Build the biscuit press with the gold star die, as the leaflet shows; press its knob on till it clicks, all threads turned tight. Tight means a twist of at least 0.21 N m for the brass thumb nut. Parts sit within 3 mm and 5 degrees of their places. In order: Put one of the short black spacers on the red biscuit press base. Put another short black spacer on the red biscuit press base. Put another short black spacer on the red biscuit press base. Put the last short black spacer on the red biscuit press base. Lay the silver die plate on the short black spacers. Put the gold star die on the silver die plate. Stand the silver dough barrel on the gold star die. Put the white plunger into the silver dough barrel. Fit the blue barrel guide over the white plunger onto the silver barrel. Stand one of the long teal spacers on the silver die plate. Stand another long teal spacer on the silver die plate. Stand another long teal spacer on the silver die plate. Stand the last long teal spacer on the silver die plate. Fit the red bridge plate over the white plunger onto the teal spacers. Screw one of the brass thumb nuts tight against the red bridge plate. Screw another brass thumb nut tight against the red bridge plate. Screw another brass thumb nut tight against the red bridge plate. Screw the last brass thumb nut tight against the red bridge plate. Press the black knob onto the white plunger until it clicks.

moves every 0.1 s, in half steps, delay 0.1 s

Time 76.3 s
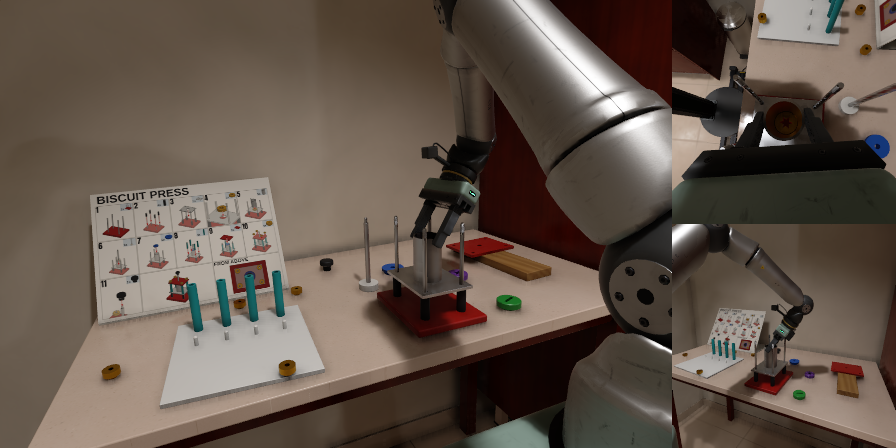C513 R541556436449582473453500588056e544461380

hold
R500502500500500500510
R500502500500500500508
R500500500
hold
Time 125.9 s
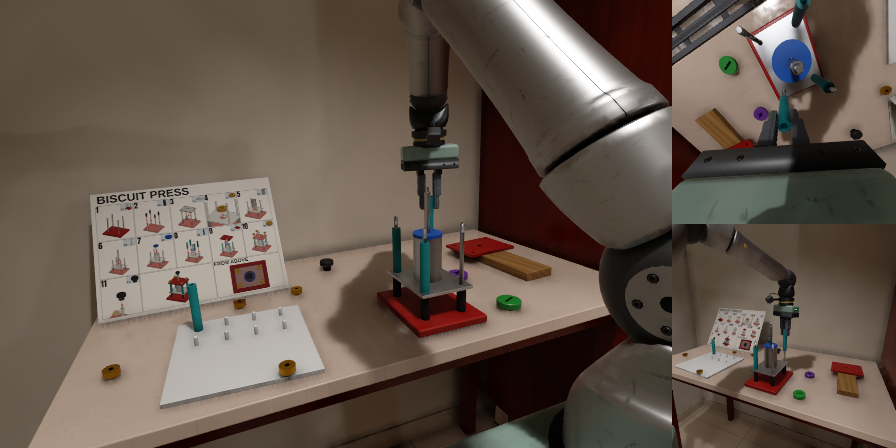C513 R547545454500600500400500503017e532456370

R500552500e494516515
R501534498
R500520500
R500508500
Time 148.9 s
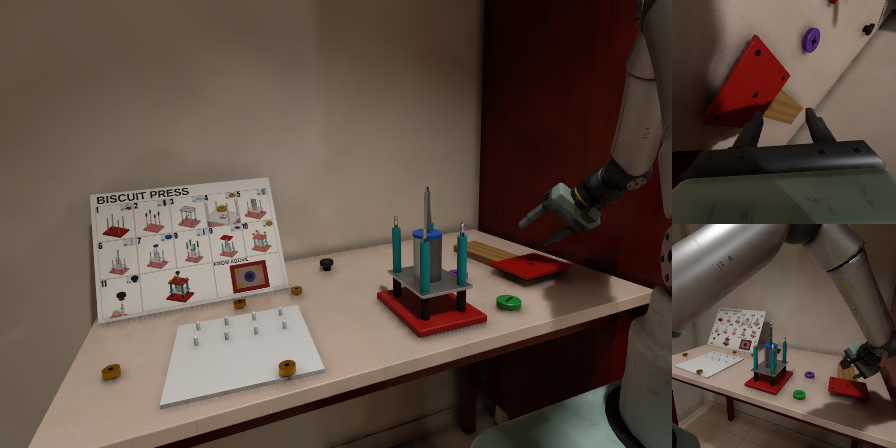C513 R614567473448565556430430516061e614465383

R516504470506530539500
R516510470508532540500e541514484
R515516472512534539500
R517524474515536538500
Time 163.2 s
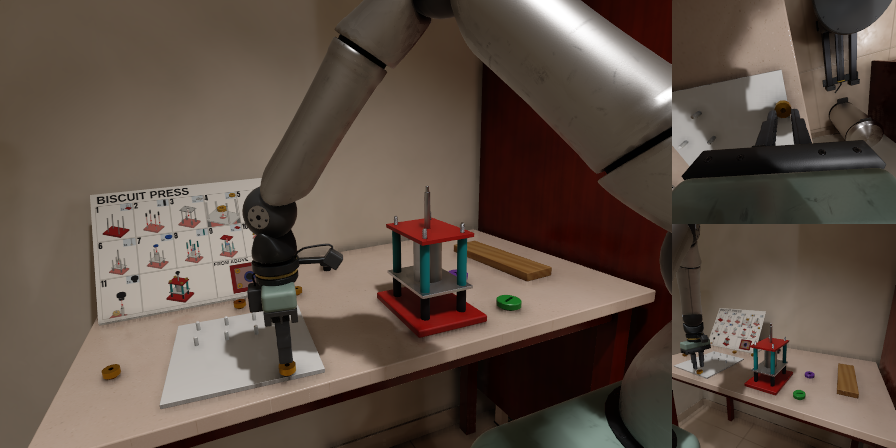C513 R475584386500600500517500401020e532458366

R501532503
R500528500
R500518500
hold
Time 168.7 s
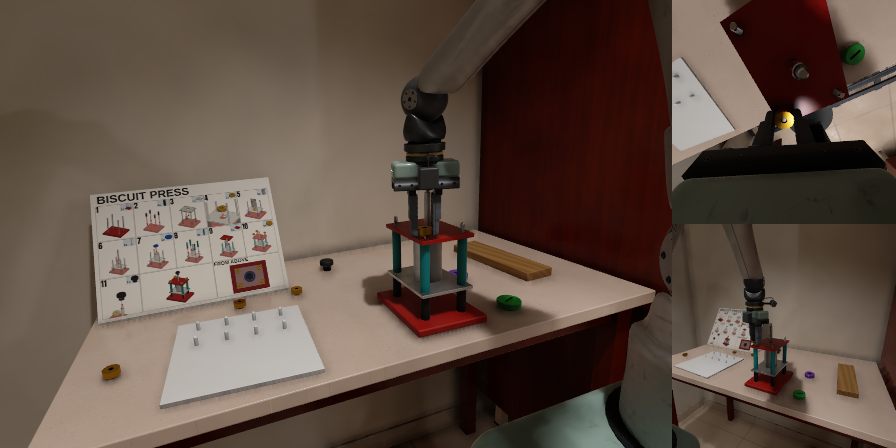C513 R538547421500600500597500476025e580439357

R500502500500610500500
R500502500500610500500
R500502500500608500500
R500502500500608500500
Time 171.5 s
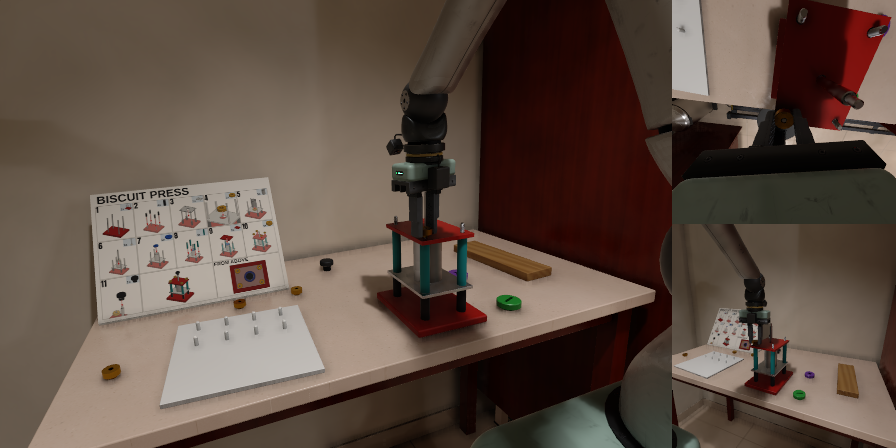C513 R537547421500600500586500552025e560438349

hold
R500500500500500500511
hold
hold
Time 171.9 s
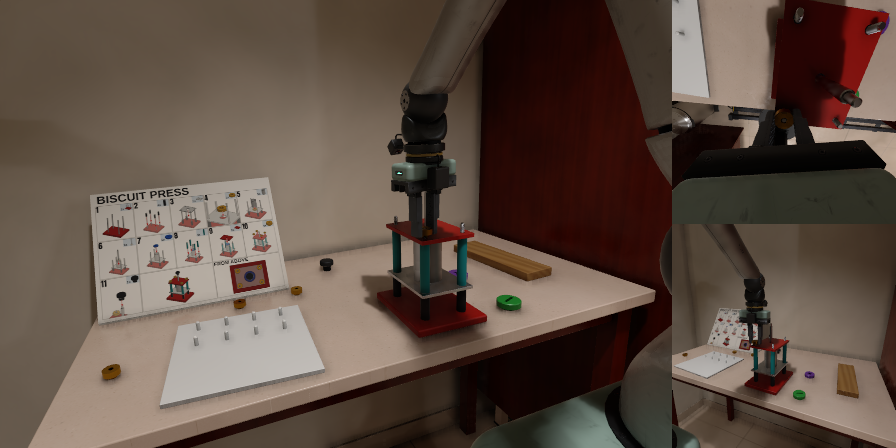C513 R537547421500600500586500551036e560438349

hold
R500502500500492500500
R501504498500476500500
R501504498500458500500
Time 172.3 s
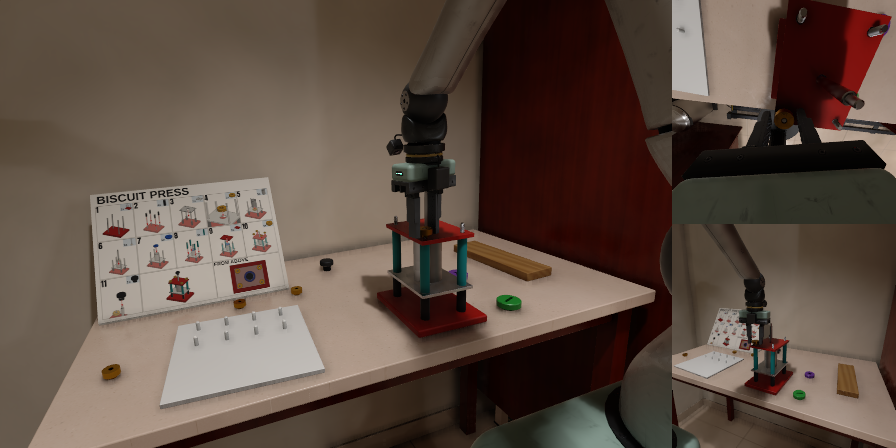C513 R537547420500600500583500555036e560438349

R500502500500442500500
R500502500500424500500
R500500500500406500500
R500500500500394500500e519498507
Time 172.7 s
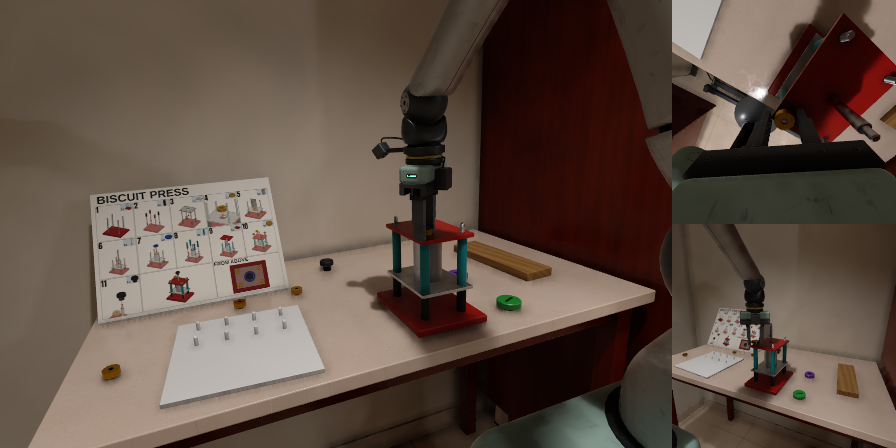C513 R537548420500600500537500593036e562438350

R500500500500392500500
R502500501500392500500
R500500500500390500500
R500500500500390500500
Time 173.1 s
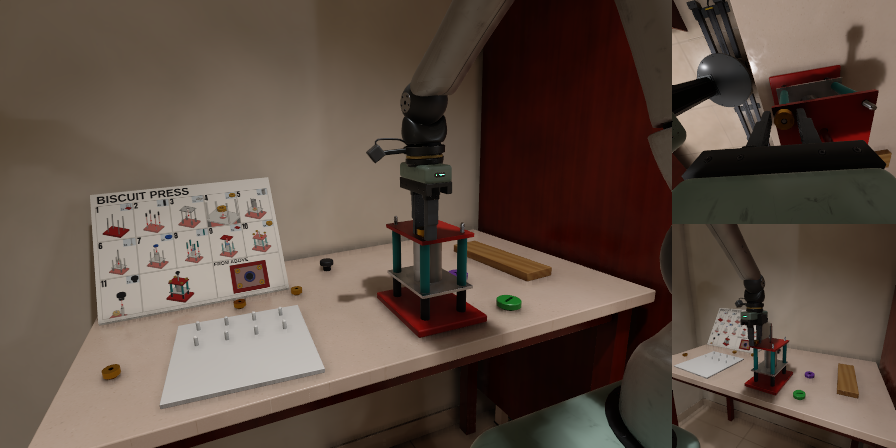C513 R538548420500600500466500594036e565438351

R500500500500392500500
R500500500500392500500
R500500500500390500500
R500500500500390500500
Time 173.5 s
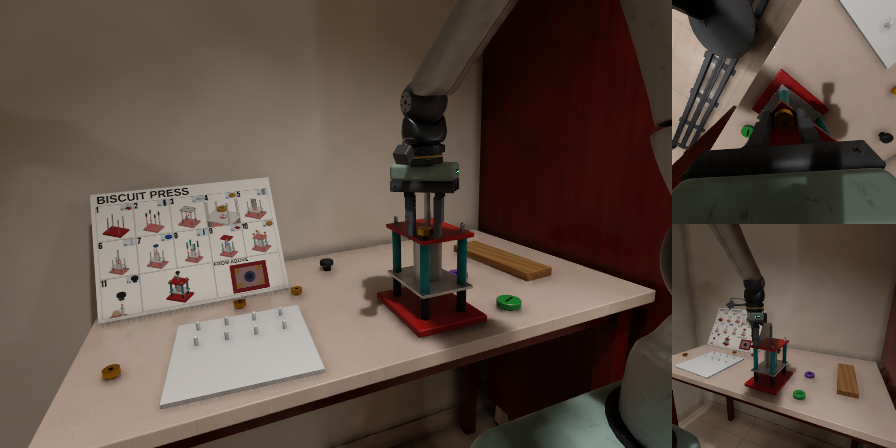C513 R537548420500600500404500528036e568438352

R500500500500390500500
R500500500500392500500
R500500500501392498500
R502500501501390498500
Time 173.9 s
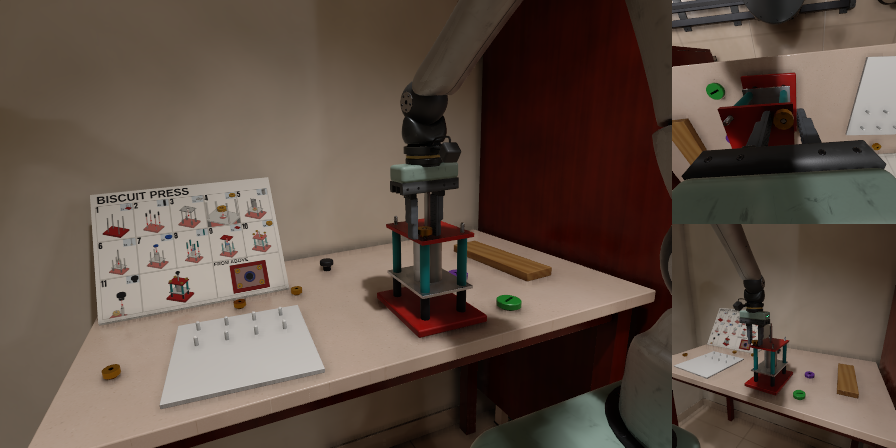C513 R537548420500600500410500457036e570438353

R500500500498392499500
R500500500498392499500
R500500500500390500500
R500500500500390500500
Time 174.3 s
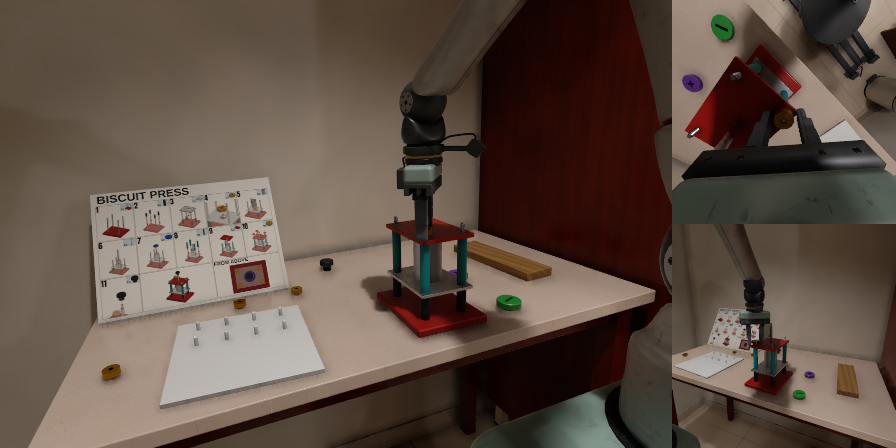C513 R537548420501600500471500404036e572438354

R500500500500392500500e522504509
R500500500500392500500
R502500501500390500500
R500500500500400500500
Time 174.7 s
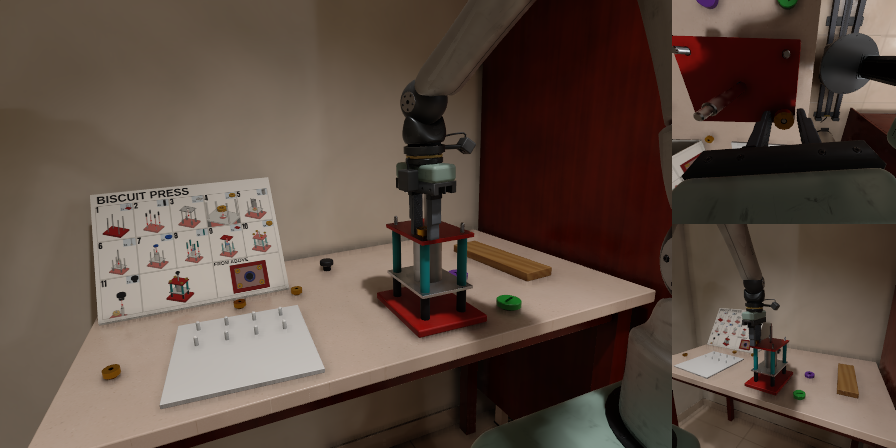C513 R538548420500600500560500420036e578439356

R500500500500416500500
R498500499500442500500
R498502499500474500500
hold
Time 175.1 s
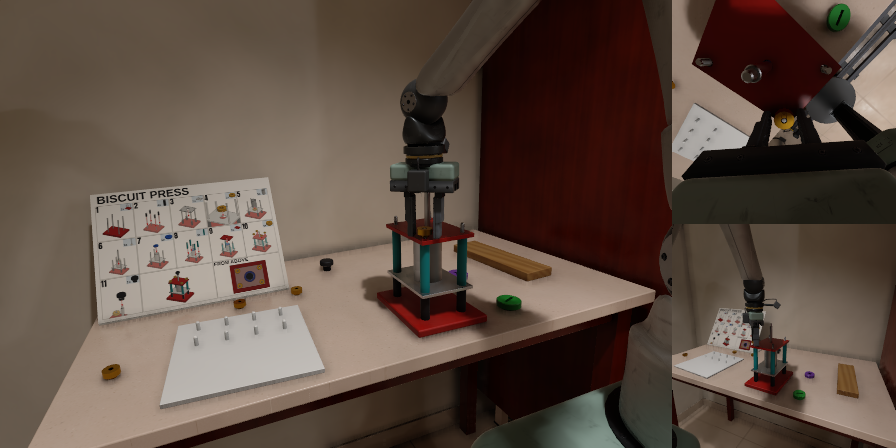C513 R537548420500600500589500454036e579439357

R500500500
hold
R500500500500500500464
hold
hold
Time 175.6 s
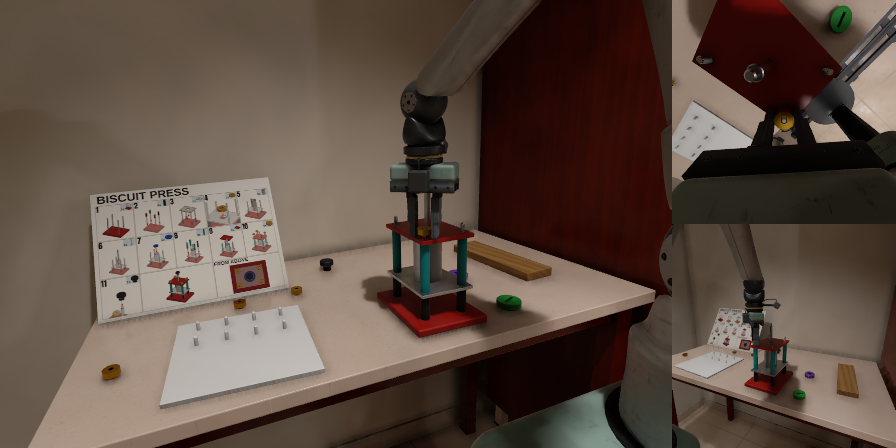C513 R537548420500600500589500454027e580439357

hold
R500500500500522500500
R500500500500558500500
R500500500500586500500
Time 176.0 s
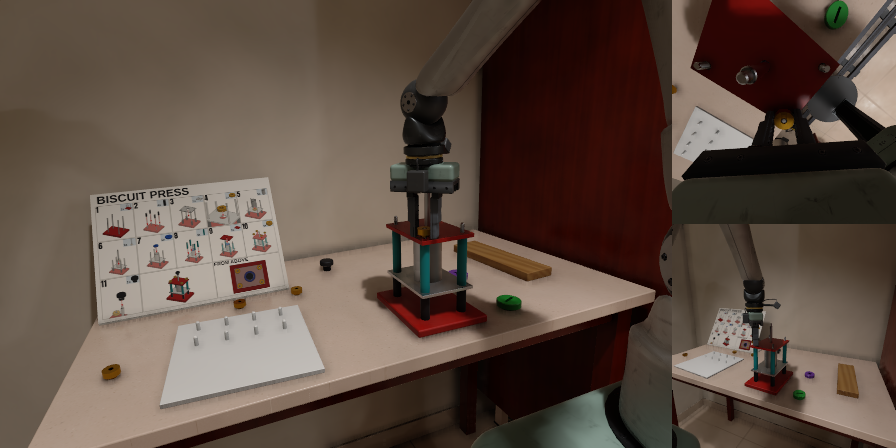C513 R537548420500600500582500443027e579439357

R500500500500600500500
R500500500500606500500
R500500500500610500500
R500500500500610500500
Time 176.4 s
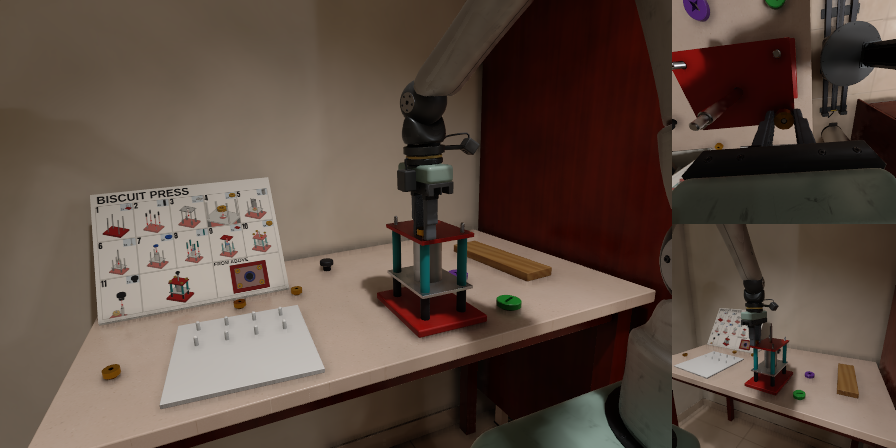C513 R537548420500600500520500402027e575439356

R500500500500608500500
R500500500500610500500
R500500500500610500500
R500498500500610500500
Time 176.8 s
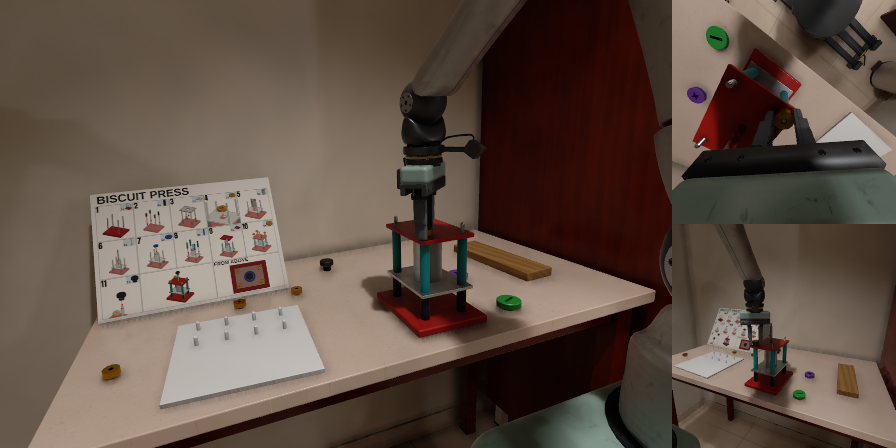C513 R537548420500600500432500426027e571438354

R500498500500608500500
R500498500500608500500
R500498500500610500500
R500498500500610500500
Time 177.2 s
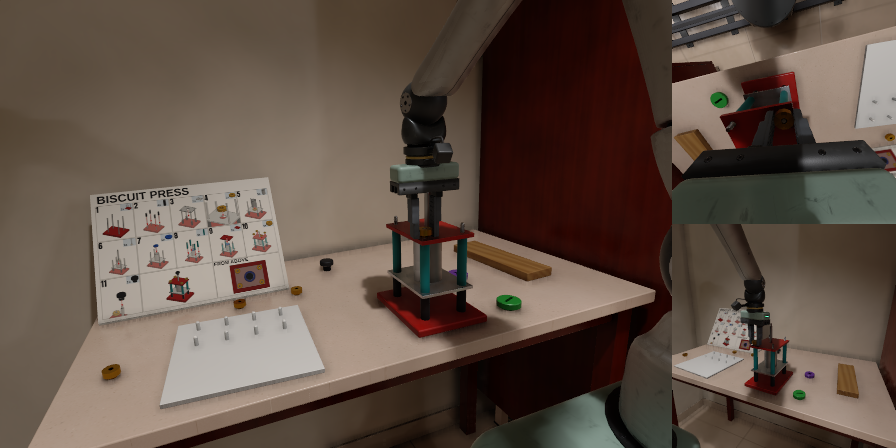C513 R538548420500600499400500490027e569438353

R500498500500608500500
R500498500500608500500
R500498500500610500500
R500498500500610500500
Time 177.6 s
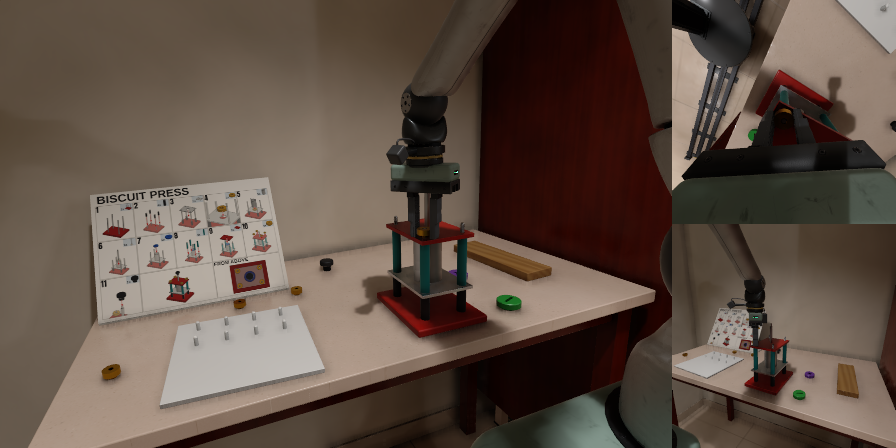C513 R538548420500600499433500574027e565438352

R500498500500610500500
R500498500500608500500
R500498500500608500500
R500498500500610500500
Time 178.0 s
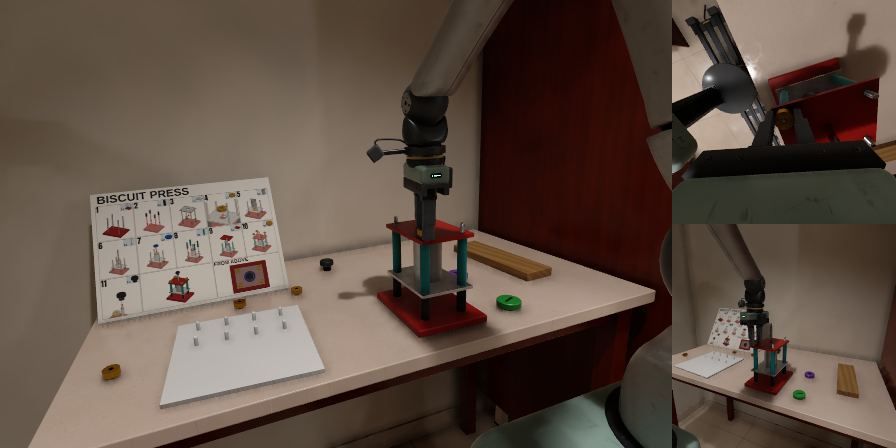C513 R538548420499600500500500600027e563438351

R500498500500610500500e494498498
R500498500500606500500
R500498500500596500500
R500498500500570500500
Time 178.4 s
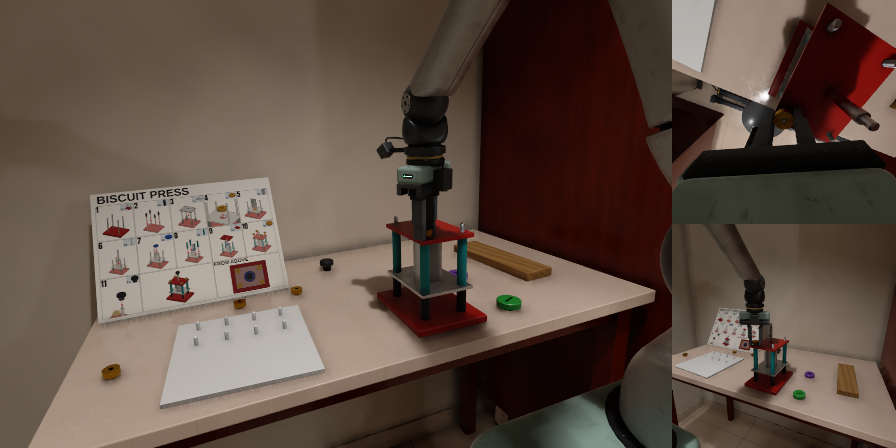C513 R538548420500600500572500569027e561438350

R500498500500532500500
R500498500500508500500
hold
hold
hold
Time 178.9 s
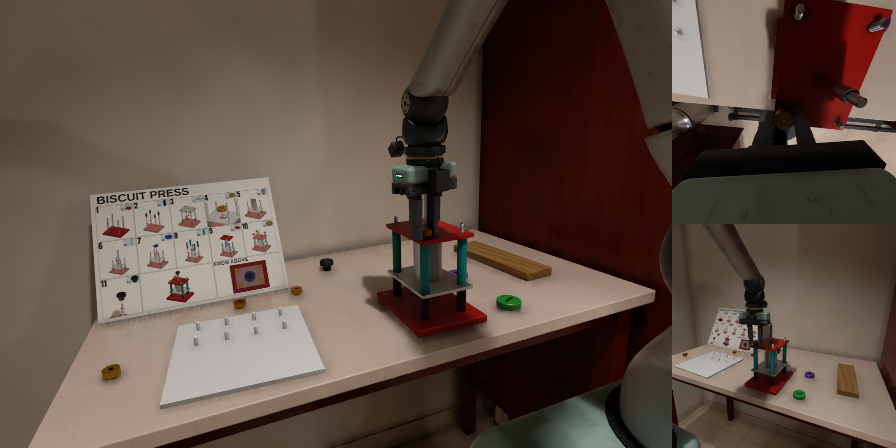C513 R538548420500600500586500551027e560438349

hold
R500496500
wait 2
R498496499500500500510
hold
R500496500
hold
R500500500500480500500
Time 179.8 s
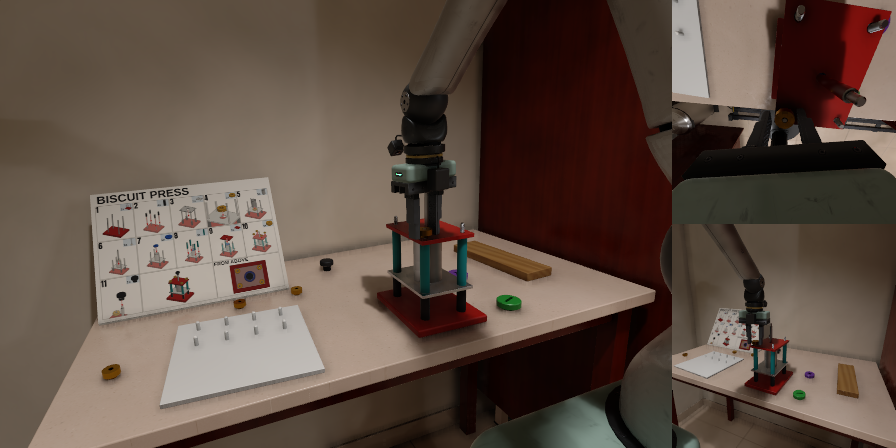C513 R537548420500600500586500551037e560438349

R500500500500444500500
R500500500500414500500
R500500500500398500500
R500500500500392500500
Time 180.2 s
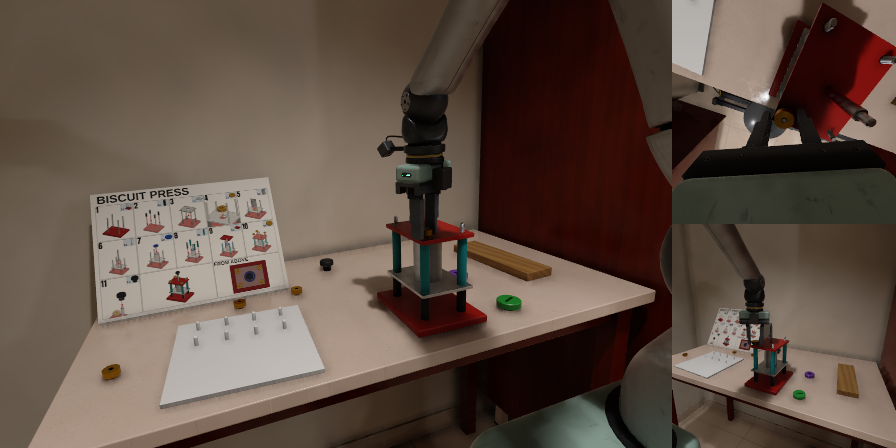C513 R537548420500600500553500585037e562438350

R500500500500392500500
R500500500500392500500
R500500500500390500500
R500500500500390500500
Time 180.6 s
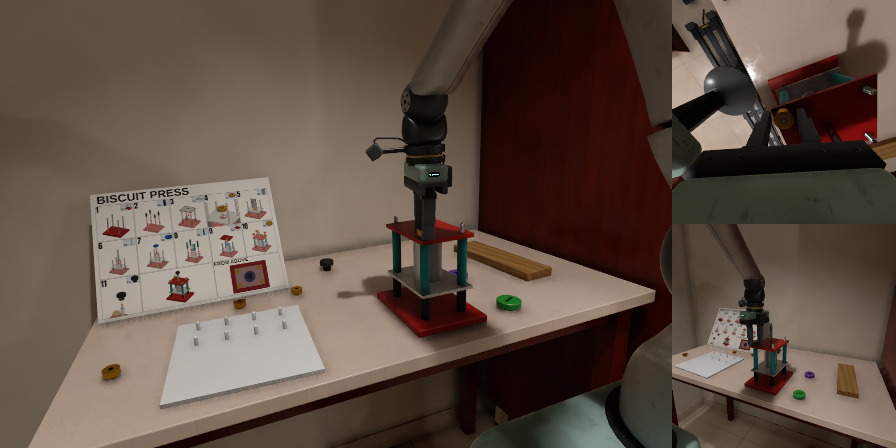C513 R537548420500600500483500599037e564438351

R502500501500392500500
R500500500500392500500
R500500500501390498500
R500500500501390498500
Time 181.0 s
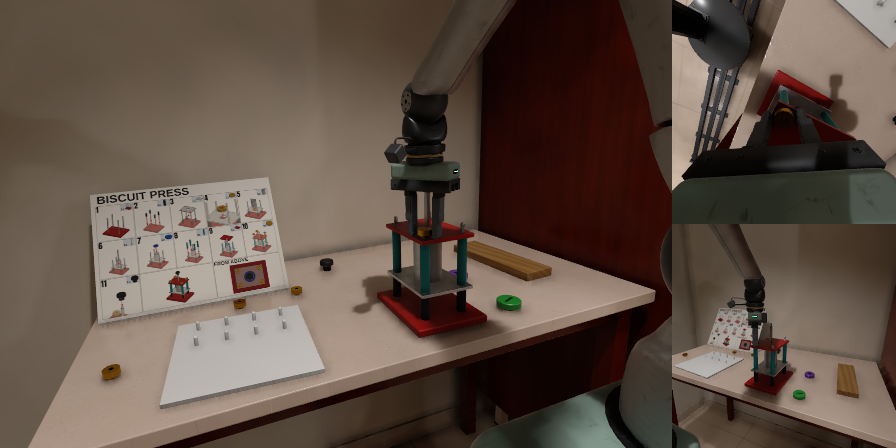C513 R537548420500600500416500554037e567438352

R500500500500392500500
R502500501498392499500
R500500500498390499500
R500500500500390500500
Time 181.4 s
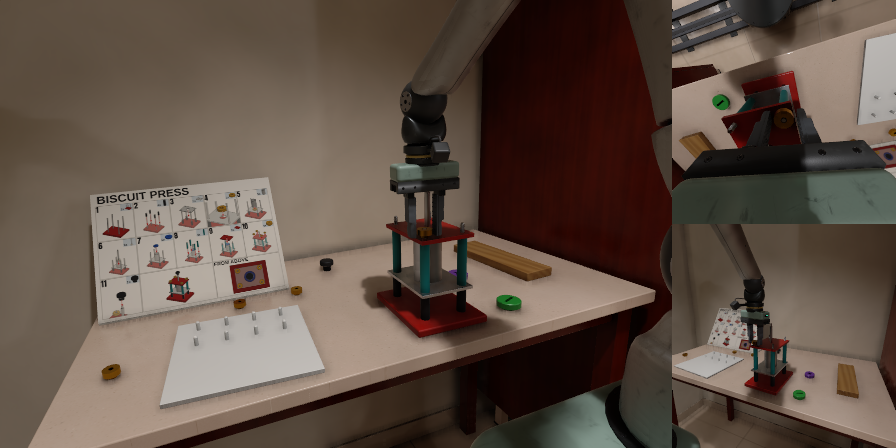C513 R537548420500600500403500474037e569438353

R500500500500392500500
R500500500500392500500
R500500500500390500500e521502506
R501500498500390500500
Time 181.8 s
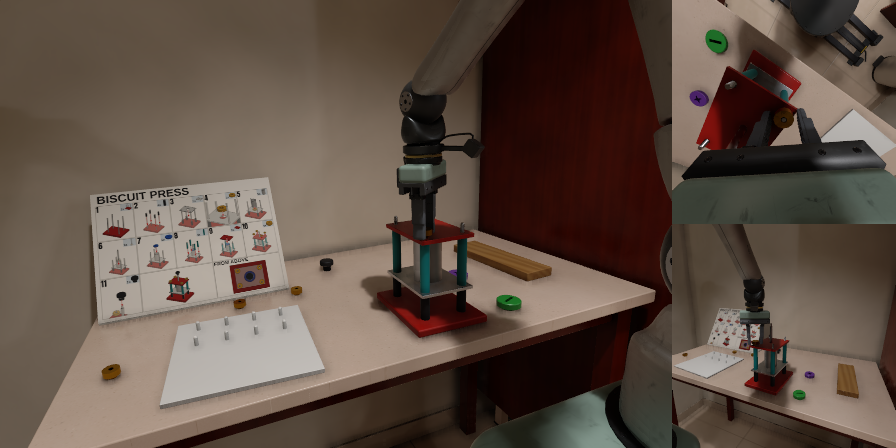C513 R537548420500600500464500407037e573438354

R502500501500390500500
R500502500500392500500
R500502500500392500500
R500500500500396500500
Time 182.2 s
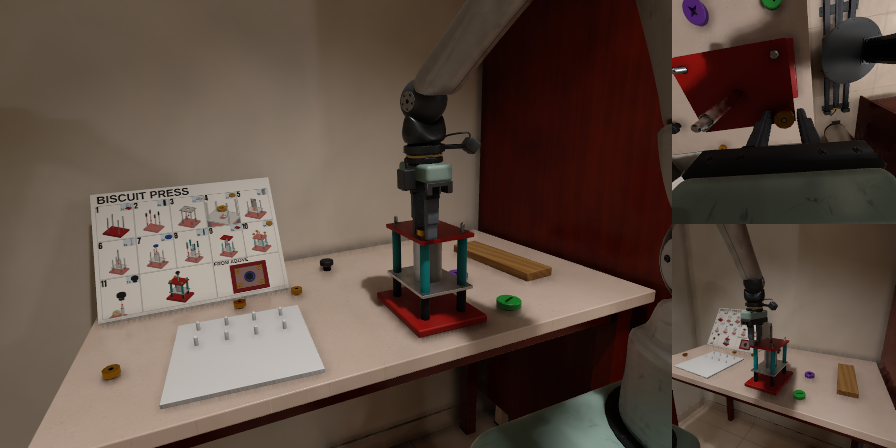C513 R537548420500600500536500407037e576438356

R500498500500404500500
R500500500500428500500
R500500500500466500500
hold
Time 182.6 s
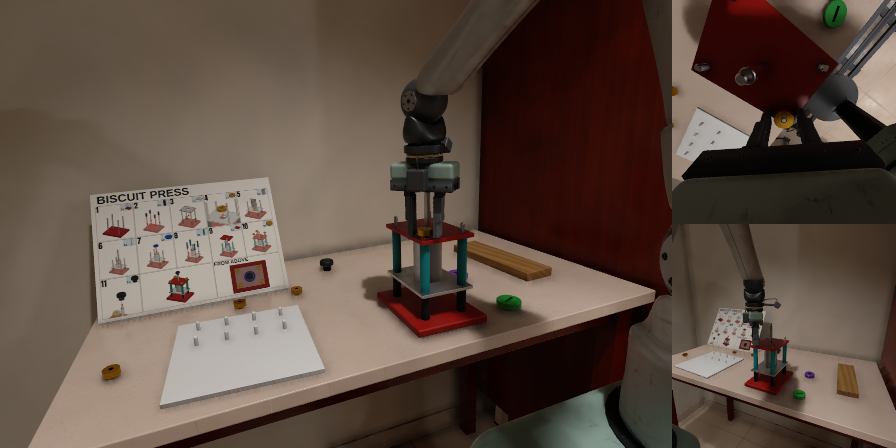C513 R538548420500600500587500451037e579439357

R500500500
hold
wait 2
R500502500
hold
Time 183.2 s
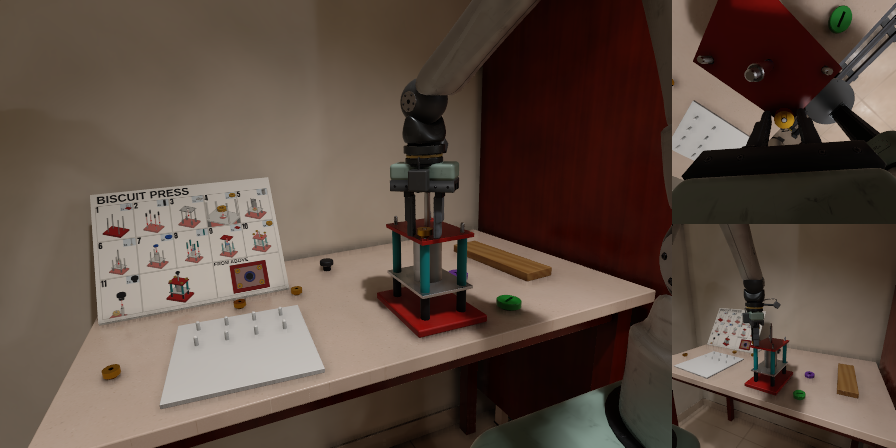C513 R537548420500600500589500454037e579439357

hold
hold
R500500500500500500464
hold
hold
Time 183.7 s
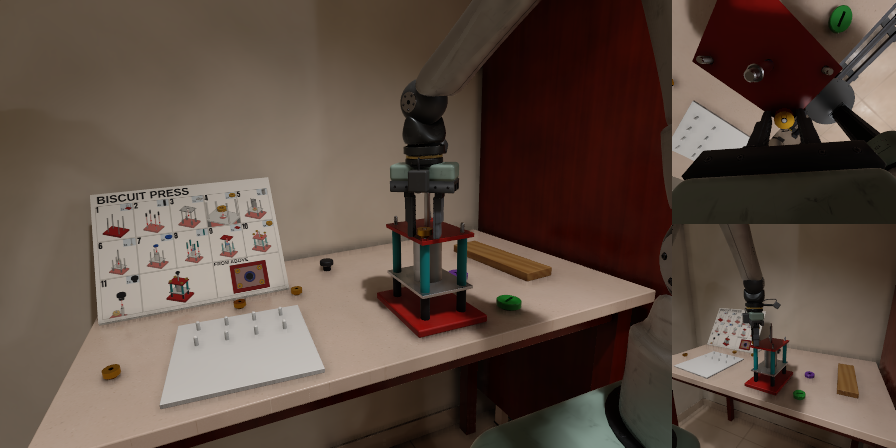C513 R537548420500600500589500454027e579439357

hold
R500500500500520500500
R500500500500556500500
R500500500500586500500
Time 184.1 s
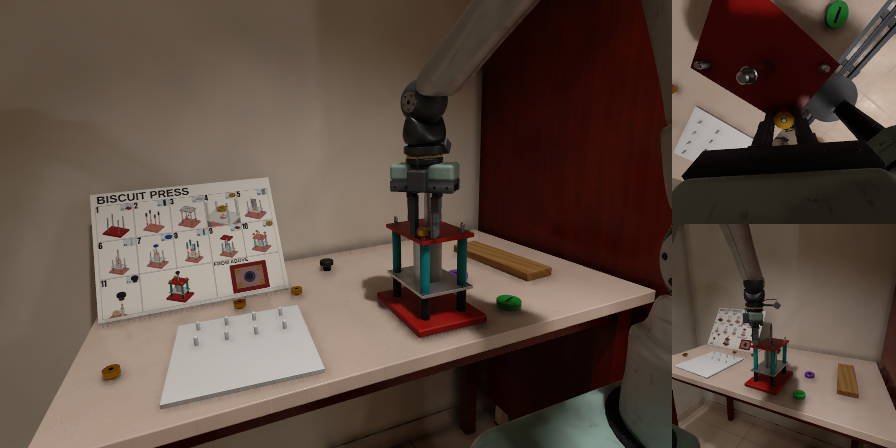C513 R537548420500600500583500444027e579439357

R500500500500602500500
R500500500500608500500
R500500500500608500500
R500500500500608500500
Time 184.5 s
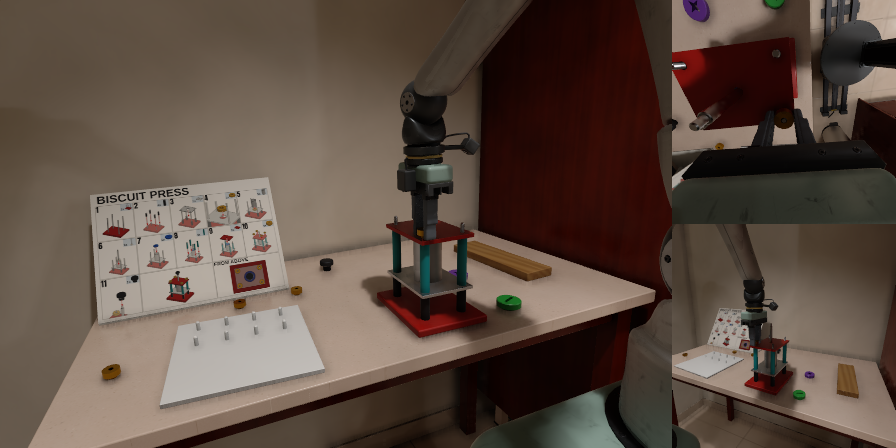C513 R537548420500600500509500400027e574438355

R500500500500610500500
R500500500500610500500
R500500500500608500500
R500500500500608500500
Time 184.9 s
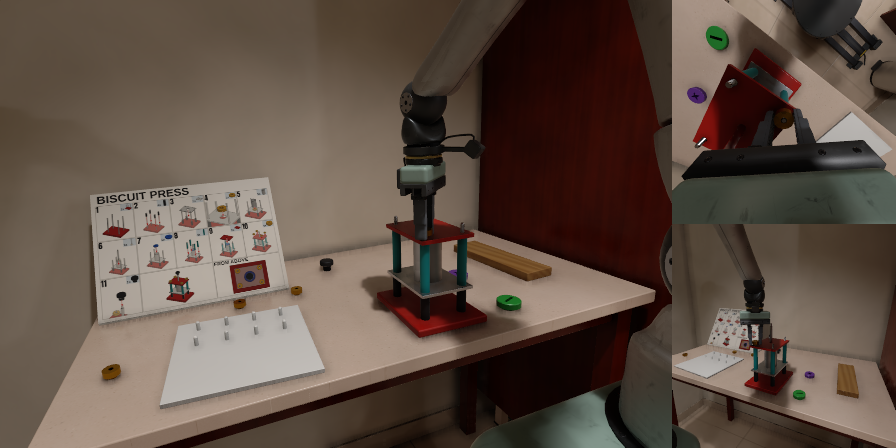C513 R537548420500600500440500420027e572438354

R500500500500610500500
R500500500500610500500
R501500498500608500500
R501500498500608500500
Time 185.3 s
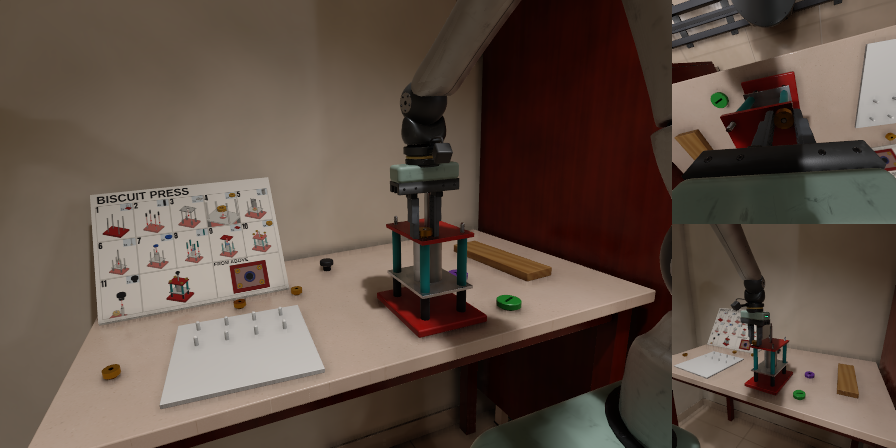C513 R538548420500600499400500500027e568438353

R500500500500610500500
R498500499500610500500
R498500499500608500500
R498498499500608500500
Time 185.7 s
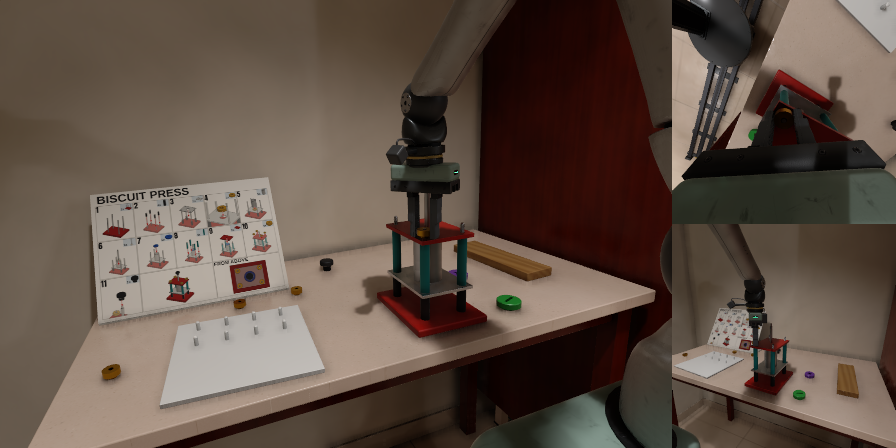C513 R538548420500600499426500567027e566438352

R498498499500610500500e495500496
R498498499500610500500
R498498499500610500500
R498498499500608500500
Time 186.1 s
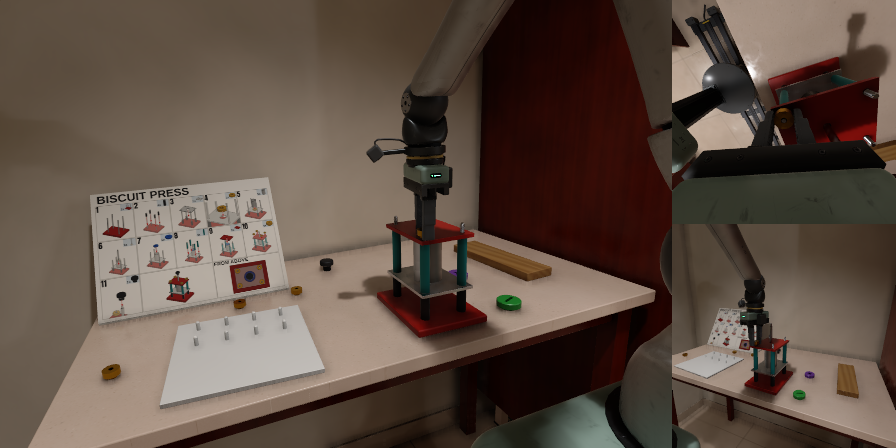C513 R538548420500600500500500600027e564438351

R498498499500608500500
R498498499500604500500
R498498499500596500500
R498498499500572500500
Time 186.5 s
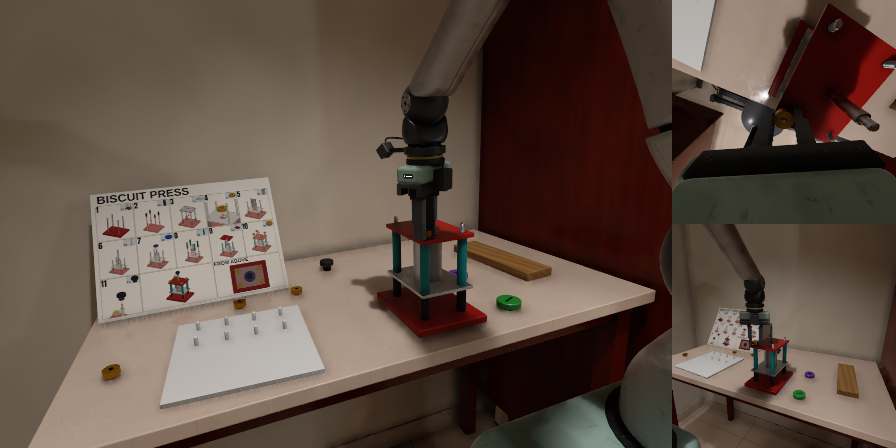C513 R538548420500600500572500569027e561438350

R498498499500534500500
hold
hold
R500498500500498500510
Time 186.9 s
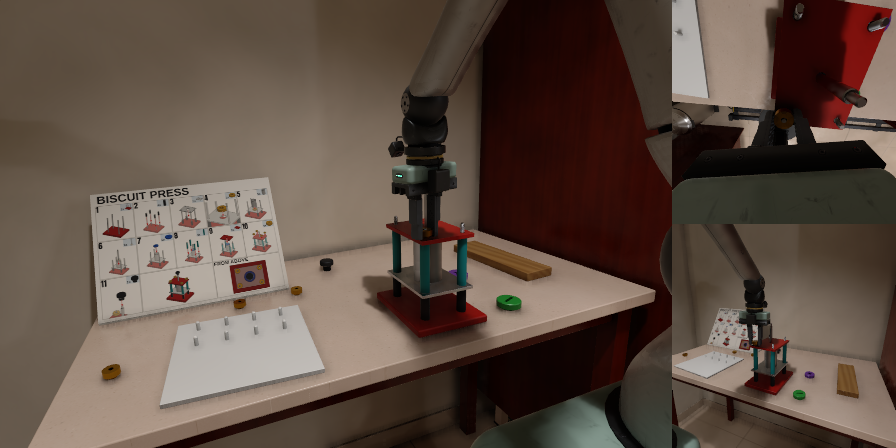C513 R538548420500600500586500550027e560438349

R500498500500498500509
R500500500500494500500
R500500500500474500500
R500500500500448500500
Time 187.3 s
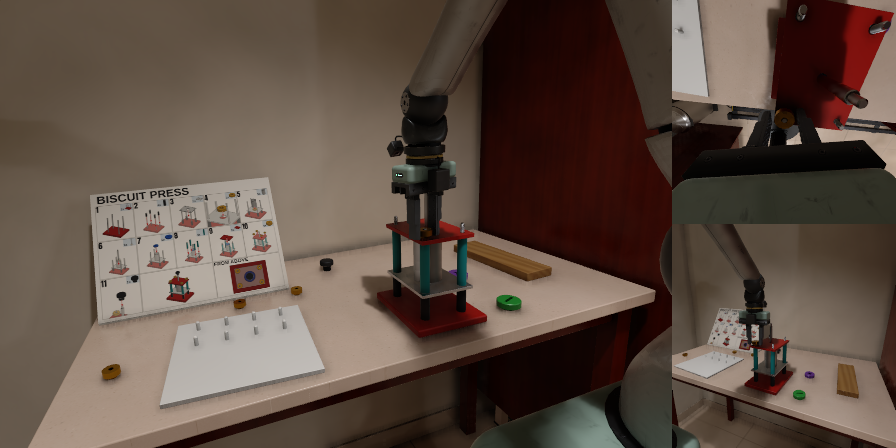C513 R537548420500600500582500558036e560438349

R500500500500420500500
R500500500500400500500
R500500500500392500500
R500500500500390500500
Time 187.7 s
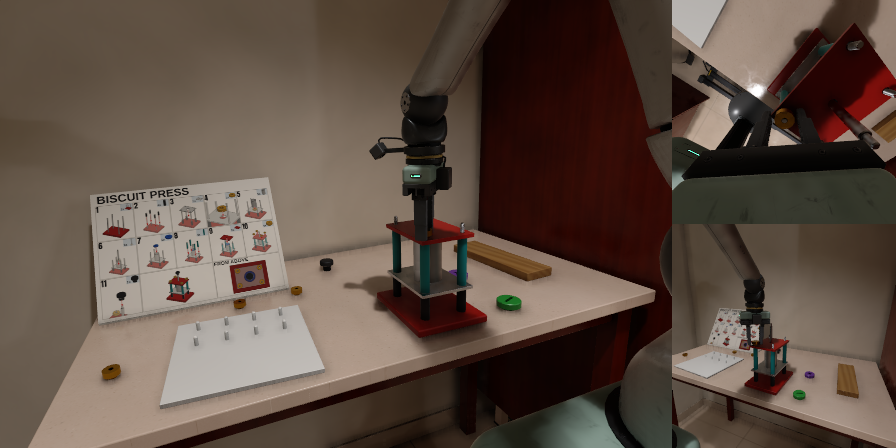C513 R537548420500600500525500597036e563438350

R500500500500390500500
R500500500500392500500
R500500500500392500500
R500500500500390500500
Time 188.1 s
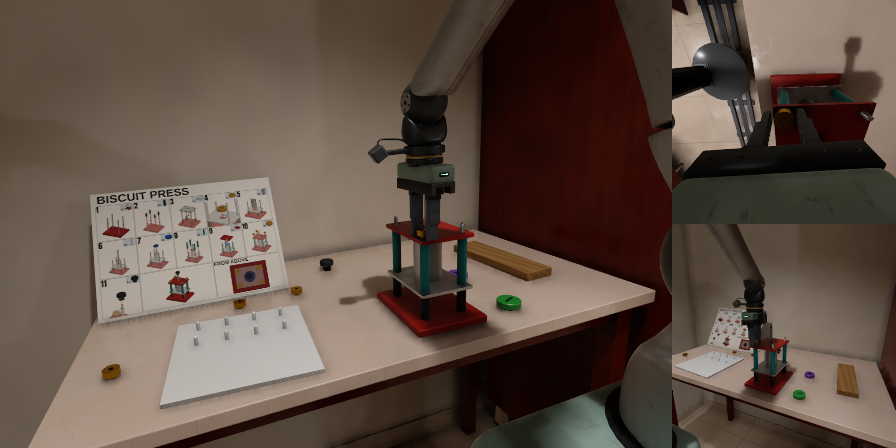C513 R537548420500600500454500589036e564438351

R500500500500390500500
R500500500500392500500
R500500500500392500500
R500500500500390500500
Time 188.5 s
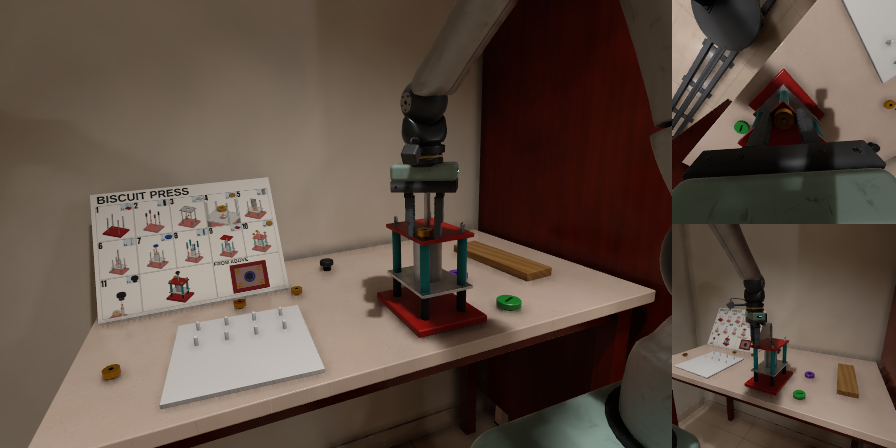C513 R537548420500600500403500525036e567438352

R500500500501390498500
R500500500501392498500
R500500500500392500500e520502510
R502500501498390499500
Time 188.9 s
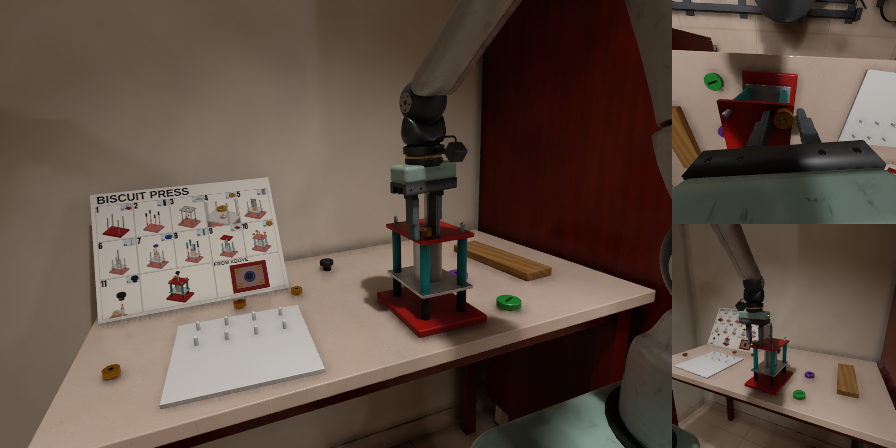C513 R537548420501600500416501445036e569438353

R502500501500392500500
R498500499500392500500
R500500500500390500500
R500500500500390500500
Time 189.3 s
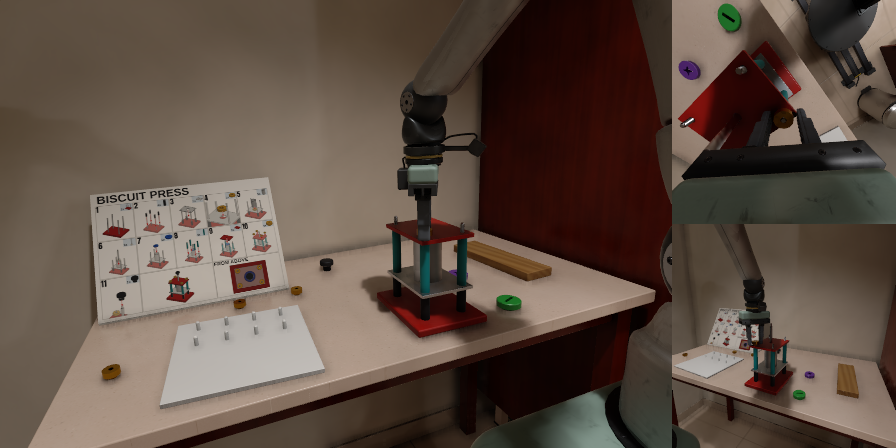C513 R537548420500600500495500400036e574438355

R500500500500392500500
R500500500500394500500
R500500500500410500500
R500500500500434500500
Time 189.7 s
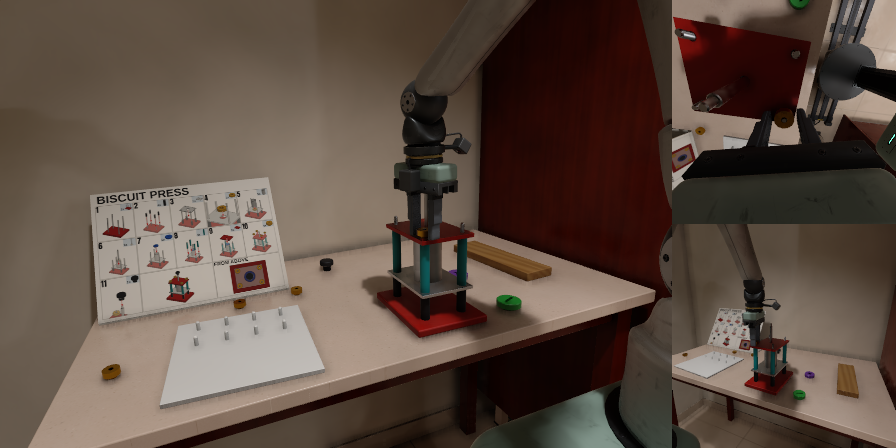C513 R537548420500600500560500420036e577439356

R500500500500464500500
R500500500500488500500
R500500500
hold
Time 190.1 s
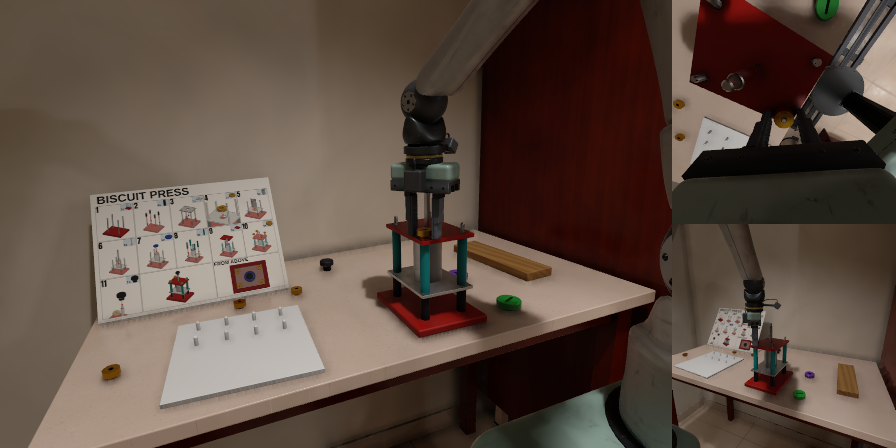C513 R537548420500600500577500437036e578439357

R500500500500500500464
hold
hold
hold
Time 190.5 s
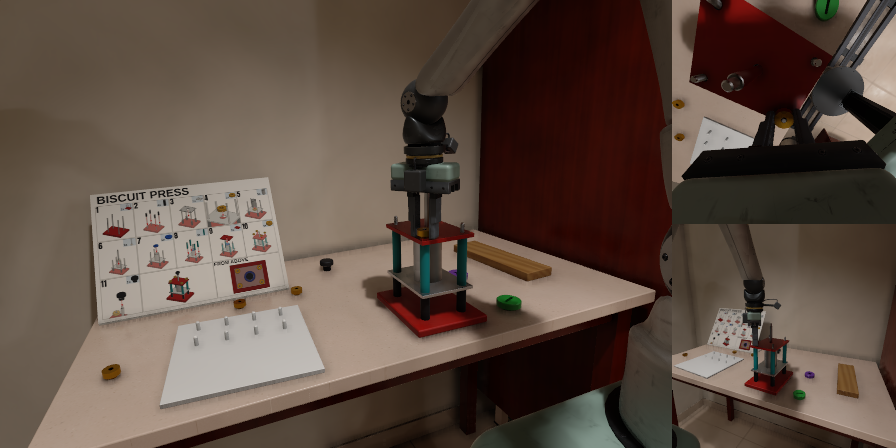C513 R537548420500600500577500437025e578439357

R500500500500506500500
R500500500500526500500
R500500500500552500500
R500500500500580500500
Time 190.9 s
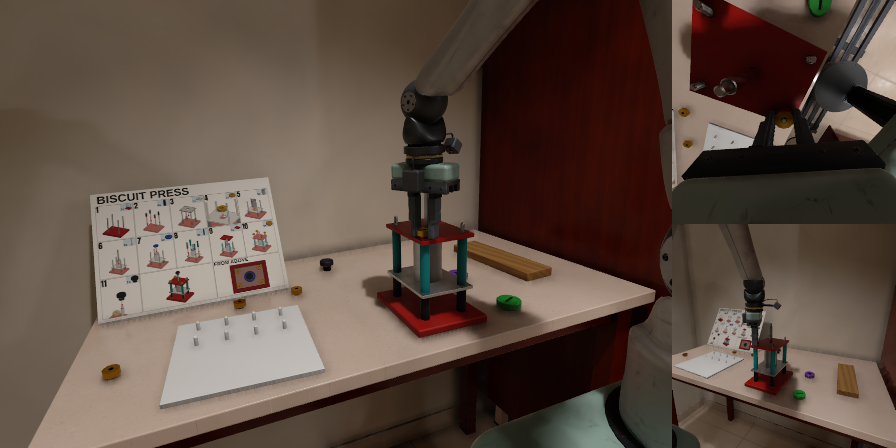C513 R537548420500600500568500426025e578439357

R500500500500600500500
R500500500500608500500
R500500500500610500500
R500500500500610500500
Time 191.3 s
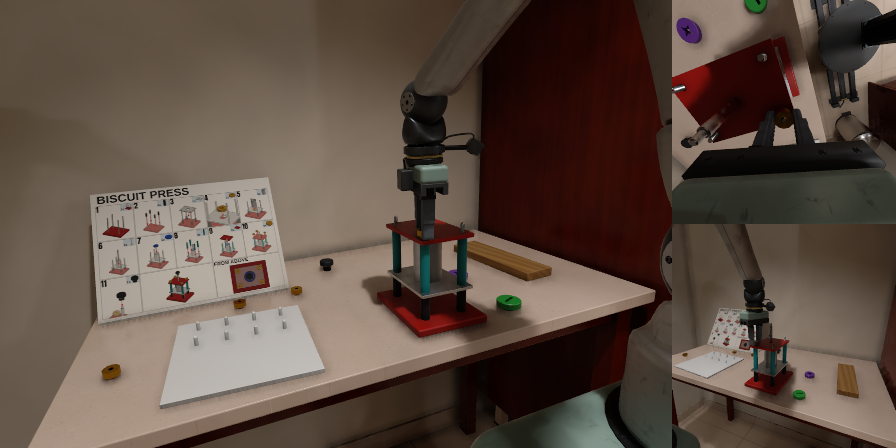C513 R537548420500600500488500401025e573438355

R500500500500608500500
R500500500500608500500
R500500500500610500500
R500500500500610500500
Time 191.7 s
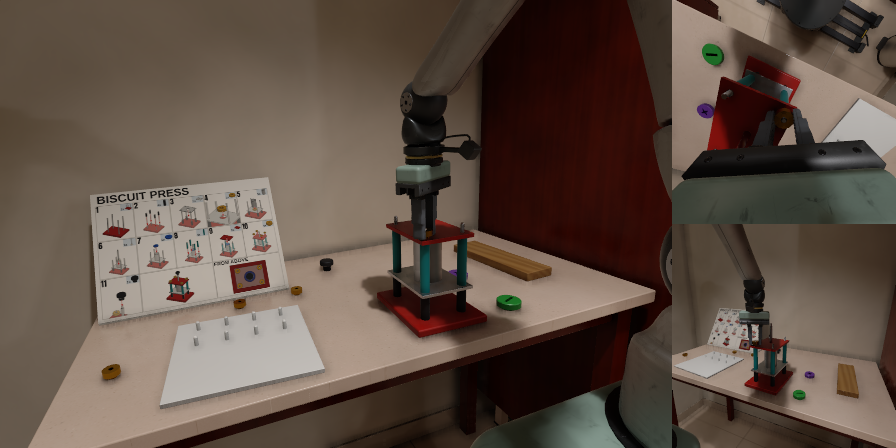C513 R537548420500600500419500442025e570438353

R500500500500610500500
R500500500500610500500
R500500500500608500500
R500500500500608500500
